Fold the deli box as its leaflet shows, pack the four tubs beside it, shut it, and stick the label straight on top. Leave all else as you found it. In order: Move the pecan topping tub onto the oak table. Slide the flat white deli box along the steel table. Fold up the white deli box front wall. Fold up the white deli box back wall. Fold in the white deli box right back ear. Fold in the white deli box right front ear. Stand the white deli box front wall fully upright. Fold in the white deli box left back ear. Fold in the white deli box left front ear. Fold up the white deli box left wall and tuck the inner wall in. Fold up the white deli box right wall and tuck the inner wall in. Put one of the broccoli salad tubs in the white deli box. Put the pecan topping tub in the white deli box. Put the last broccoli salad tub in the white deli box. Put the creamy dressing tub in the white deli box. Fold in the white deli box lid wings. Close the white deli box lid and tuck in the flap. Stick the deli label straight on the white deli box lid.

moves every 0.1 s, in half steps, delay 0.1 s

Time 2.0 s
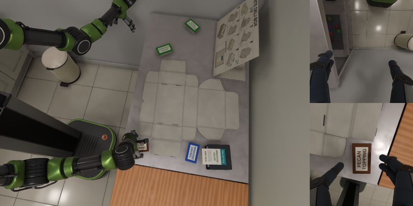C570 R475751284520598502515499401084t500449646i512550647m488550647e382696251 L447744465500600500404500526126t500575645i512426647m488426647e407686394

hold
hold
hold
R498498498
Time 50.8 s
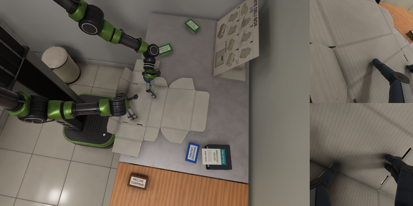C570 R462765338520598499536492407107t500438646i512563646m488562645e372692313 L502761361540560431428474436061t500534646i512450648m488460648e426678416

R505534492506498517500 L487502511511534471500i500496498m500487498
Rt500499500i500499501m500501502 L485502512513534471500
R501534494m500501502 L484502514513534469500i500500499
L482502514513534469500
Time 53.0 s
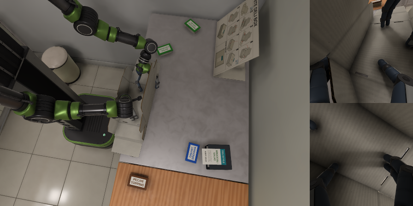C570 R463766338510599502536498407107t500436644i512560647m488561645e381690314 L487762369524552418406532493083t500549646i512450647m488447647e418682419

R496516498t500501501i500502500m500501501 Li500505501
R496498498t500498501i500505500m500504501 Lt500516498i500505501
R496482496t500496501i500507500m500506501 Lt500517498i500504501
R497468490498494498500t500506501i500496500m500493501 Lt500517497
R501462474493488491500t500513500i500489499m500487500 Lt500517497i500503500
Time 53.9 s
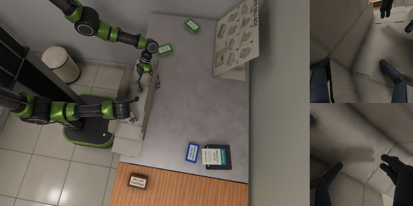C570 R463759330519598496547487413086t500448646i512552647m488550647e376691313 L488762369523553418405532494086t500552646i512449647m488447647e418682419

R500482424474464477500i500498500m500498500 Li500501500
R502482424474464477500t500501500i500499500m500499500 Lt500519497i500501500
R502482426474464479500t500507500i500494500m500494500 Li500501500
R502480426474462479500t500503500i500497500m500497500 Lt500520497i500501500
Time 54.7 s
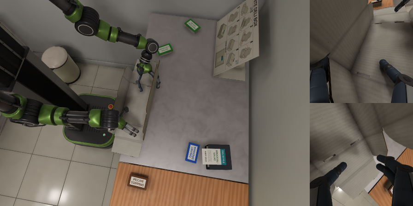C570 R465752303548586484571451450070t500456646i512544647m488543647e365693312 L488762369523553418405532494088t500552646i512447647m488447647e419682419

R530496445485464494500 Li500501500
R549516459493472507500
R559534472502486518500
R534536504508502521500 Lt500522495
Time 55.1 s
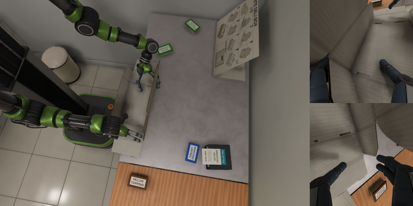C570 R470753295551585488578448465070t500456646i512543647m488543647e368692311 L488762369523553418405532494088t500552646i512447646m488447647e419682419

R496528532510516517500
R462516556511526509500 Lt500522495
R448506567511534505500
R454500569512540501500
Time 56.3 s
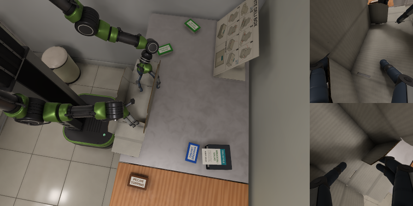C570 R465757323535593486553468421070t500456646i512544647m488543647e369692312 L489762369523553418405532494089t500553645i512447646m488447647e419682419

R540498555488474497500
R521470528490476497500 Li500502501
R491438507496484498500t500496500i500503500m500504500
R459434485512492497500t500488500i500514500m500512500
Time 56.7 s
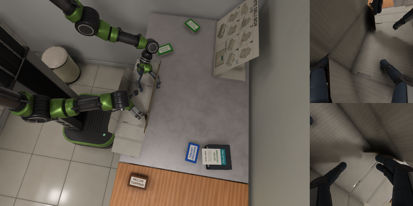C570 R470753331538591486561463430069t500455646i512540647m488543647e374692314 L489762369523553418405531494090t500554645i512446647m488447647e419682419

R437448467529496495500i500517500m500512500
R424466457541496494500i500512500
R419474453547496491500i500505500 Li500504500
R415480450547496489500 Lt500523495
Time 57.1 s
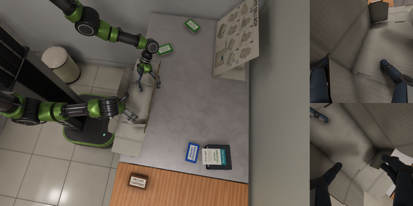C570 R461746326541591502562474426093t500444646i512555647m488554647e365693312 L489762369523553418405532494090t500554645i512446647m488447647e419682419

R413484448546498487500
R412492444542496481500i500499500
R414504438537496474500
R425518435528494469500
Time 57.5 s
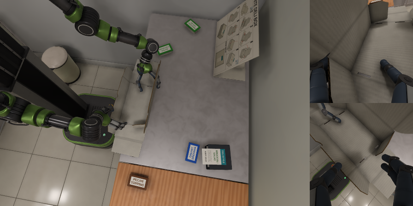C570 R444744316550582529562489422094t500444646i512555647m488555647e347692317 L489762369523553418405532494089t500554645i512447647m488447647e419682419

R439530435518494464500
R457536437508494461500
R469540436503496456500
R481534439497500453500
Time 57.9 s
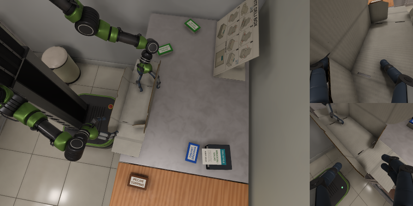C570 R437748307563568537562484423094t500444646i512555647m488555647e344691323 L489762369523553418405532494089t500554645i512447647m488447647e419682419

R486530442495504453500
R491530453494506459500
R500530464494508467500
R527514477 Li500502500
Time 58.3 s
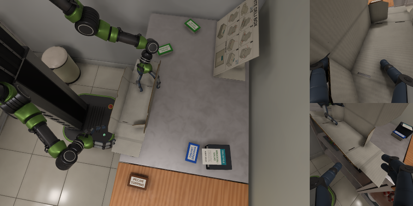C570 R435753297579550535554468423094t500444646i512555647m488555647e347691326 L489762369523553418405532494089t500554645i512447647m488447647e419682419

R558494488497504492500
R579478495
R586472503
R586472520
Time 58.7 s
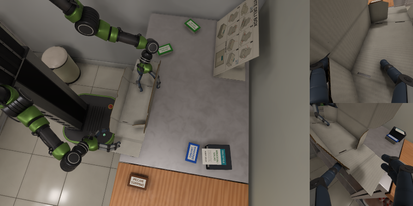C570 R444752295583546532551463422094t500444646i512555647m488555647e350692323 L489762369523553418405532494089t500554645i512447646m488447647e419682419

R578474539
R561478563
R544482579t500501500 Li500501500
R516486588500500498500
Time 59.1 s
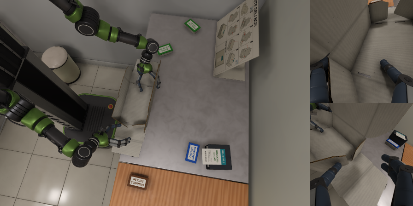C570 R457748301583546532551463422094t500443646i512555647m488555647e352692318 L489762369523553418405532494089t500554645i512447646m488447647e419682419

R494490592
R472498589
R461502580t500495500i500504500m500505500
R460482548502496496500t500485500i500512500m500513500
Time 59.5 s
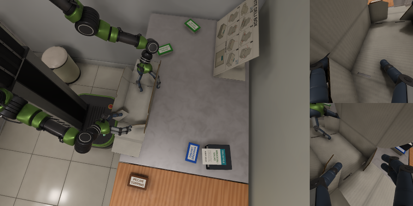C570 R456747316583546532550463422093t500445646i512555647m488555647e345691319 L489762369523553418405532494090t500554645i512447646m488447647e419682419

R464460516505492494500t500478499i500519500m500514501 Li500502501
R464456500509482487500t500480498m500511501
R462470502512472481500t500484496i500508499m500509499
R461484508513464475500m500505499
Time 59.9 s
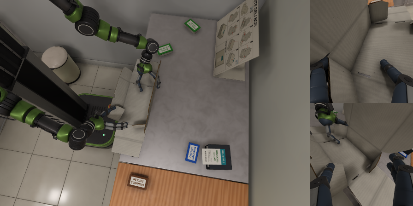C570 R448741320582540541555463425126t500421644i512574647m488571647e339690323 L489762369523553418405532494090t500554645i512446647m488447647e419682419

R463492510509464471500t500501500
R467502506502466468500t500506502
R472506503494472465500t500507503 Li500503500
R482506502493482475500
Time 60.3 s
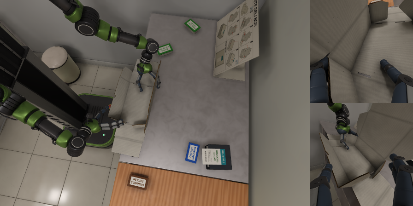C570 R443741321578524557561454436126t500423645i512574646m488574646e343690324 L489762369523553418405532494090t500554645i512446647m488447647e419682419

hold
Li500503500
hold
hold
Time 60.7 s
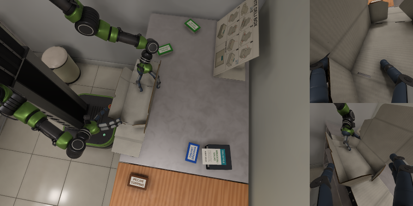C570 R442741321577521560561449439126t500425646i512574646m488574646e343690324 L489762369523553418405532494089t500554645i512447646m488447647e419682419

L481532504
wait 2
R502500502
Lt500523496
hold
R500500502
Lt500523495
Lt500516497m500501500
Lt500502499i500505500m500504500
Rt500495497i500505498m500505498 Lt500495500i500507501m500507501
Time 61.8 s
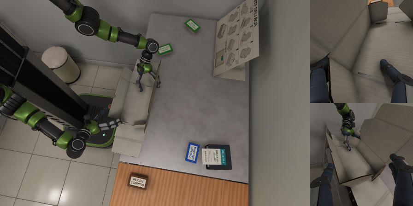C570 R442741321577521560561449439126t500425646i512574646m488574646e343690324 L489762369523553418405531494089t500553647i512447646m488448647e419682419

Rt500486492i500514493m500515493 Lt500494500i500509501m500508501
Rt500477485i500523486m500523486
Rt500477484i500524484m500524484 Lt500494499i500514500m500509499
hold
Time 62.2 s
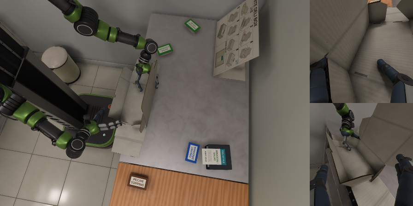C570 R441741321578521560561449439126t500405634i512593636m488593636e343690324 L487762369522553418405531494079t500547646i512448646m488452647e418682419

Rt500492493
R502500502
hold
R502502502t500504503i500495503m500496503 Lt500498501i500510501m500506500
R502512502498494498500t500513509i500487508m500487508 Lt500501501i500508501m500504500
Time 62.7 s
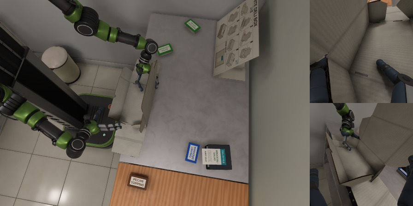C570 R441741321577521560561449439126t500398628i512602629m488602629e343690324 L487762369522553418405532495075t500544645i512450645m488454647e418682419

R502524502496490496500t500513509i500487508 Lt500502501i500507501m500503500
R504532500494486495500t500512508i500488508m500489507 Lt500503501i500506501m500502500
R504538498494486495500t500507505i500490507m500490507 Lt500504501i500505501
R504538498494486495500t500505503i500495504m500494504 Lt500505501m500501500
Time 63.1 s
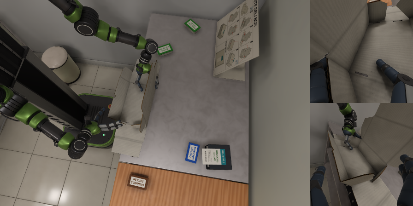C570 R441745322575520563563447443126t500412637i512588638m488589637e347691321 L487762369522553418405532495076t500544645i512449646m488453647e418682419

R502538498494486495500t500504503i500494504m500494504
R504538498492484495500t500504503m500495503 Lt500506501i500505501m500501500
R506536501494484497500
R524524501496482500500t500502501i500497502 Lm500501500
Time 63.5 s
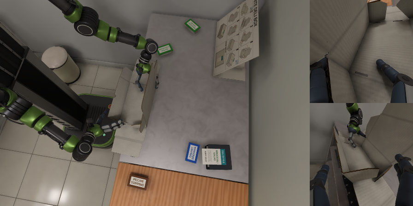C570 R442750321570520568565443449126t500416640i512582642m488583642e350692319 L487762369522553418405532495076t500544645i512449646m488453647e418682419

R544512503500482502500t500506502i500494502m500495502
R558500504502480504500t500501500i500499500m500499500
R562496505505478509500 Lt500507500m500501500
R558494502509476513500t500498500i500503499
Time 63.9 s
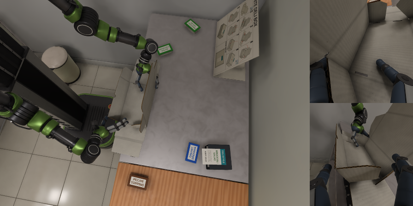C570 R448753322562520576571443458126t500420642i512578644m488578644e362693310 L487762369522553418405532495076t500544645i512448646m488453647e418682419

R556494502510476517500t500499500
R552496502514478522500m500501500
R548498503513480526500
R534506502510486519500
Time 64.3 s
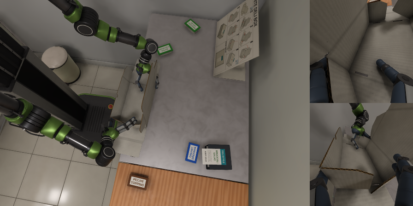C570 R457752322549521585581454465126t500418642i512580643m488580643e379690302 L487762369522553418405532495076t500544645i512449646m488453647e418683419

R518514502
R508520503502498504500t500502501
R502522502
R502522502
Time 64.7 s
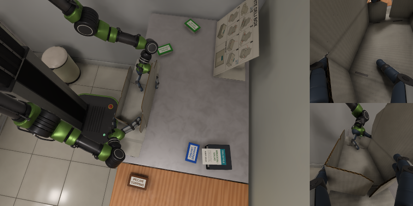C570 R460754322543520588586461467126t500418641i512580643m488580643e387688299 L487762369522553418405532495076t500545645i512449646m488453647e418683419

R502522502t500502501
R503520506t500502501
R503518512m500497502
R504516517m500495503
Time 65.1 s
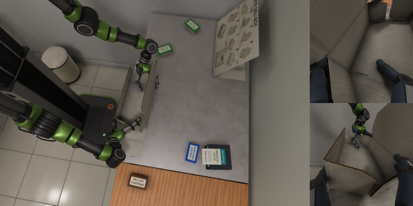C570 R460756323544520588585458467126t500419642i512580643m488584641e388687298 L487762369523553418405532495076t500544645i512448646m488453647e418682419

R506514517m500492504
R506512515t500501501m500489505
Rm500487506
Rt500502501i500498501m500491505
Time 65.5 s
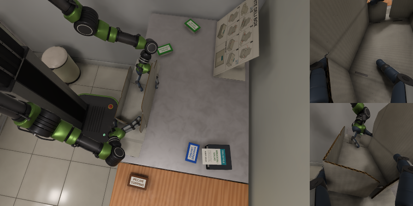C570 R460757324545521587584456467126t500419642i512580643m488588639e387688299 L487762369523553418405532495076t500544645i512448646m488452647e419682419

Rt500506502i500495502m500490505
Rt500507503i500494503m500489506
R503510508m500489506
R503512508t500505502i500497501
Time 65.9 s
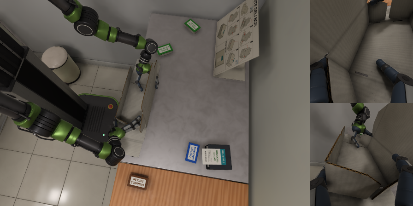C570 R460757324545521587584456467126t500422643i512576645m488588638e386688300 L487762369523553418405532495076t500544645i512448646m488452647e418682419

R503514508t500508504i500494503m500484509
Rt500505503i500496502m500485508
R503514508t500503502i500498501m500485508
Rt500502501i500501500m500486508
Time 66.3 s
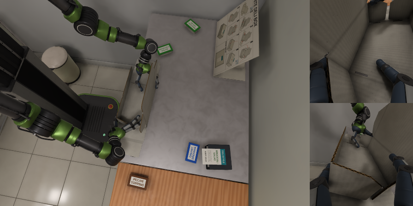C570 R460757324545521587583456467126t500424645i512571648m488589638e386688300 L487762369523553418406532495076t500544645i512448646m488452647e419682419

R503514508t500501501
hold
Ri500501500m500486508
Rt500502501 L496522502i500505501m500501500
L502508500t500509501i500503501m500498500
L508490505t500512501i500498501m500493500
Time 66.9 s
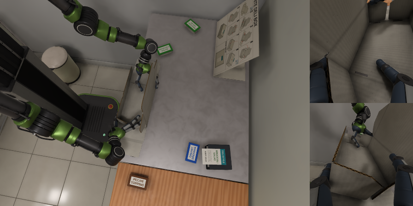C570 R460757324546521587583456467126t500423645i512573647m488591637e386688300 L487762369523554419406532495077t500545645i512448646m488452647e418683419

Rt500502500 L515482526t500514500i500495500m500490500
L519478548t500513499i500493500
L517482546t500509499i500493500
Rt500502501i500499500m500484508 Lt500503500i500496500
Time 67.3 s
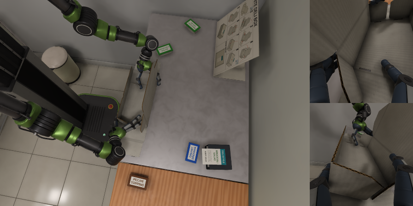C570 R461757325546521586583455467126t500424644i512573647m488591637e386688300 L490759375524554420406535496099t500559645i512442647m488443647e416684421

Rt500504502i500498500m500483509 Li500499500
Rt500503502i500499500m500484509 Li500501500
Rt500502501m500485508
Ri500501500m500485508
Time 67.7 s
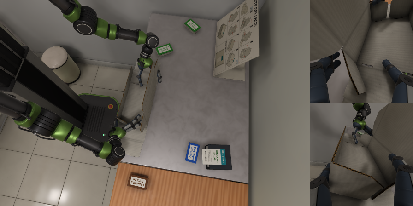C570 R461757325546521586583455467126t500424645i512572647m488590637e386688300 L490759376525554420407536496100t500560646i512441647m488443647e416684421

Rm500485508 L500500502500498500500t500498500i500502500m500502500
Rt500501501i500501500 L496498504501492510500t500495500i500504500m500504500
L489496507502484520500i500504500
Rm500486508 L487492509503478528500t500495500i500504500m500505500
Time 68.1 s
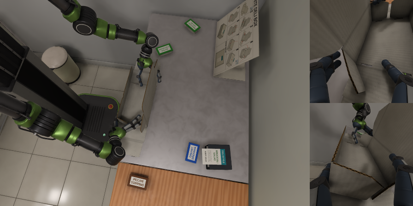C570 R461757325546521586583455467126t500423645i512573647m488590638e386688300 L489758377525556421405531492094t500556646i512444647m488445647e415684422

L483492510504474533500t500496500i500504500
L483490510504472535500t500494500i500504500m500504500
L483490510504472537500t500499500i500501500m500501500
L483492510504472537500i500502500
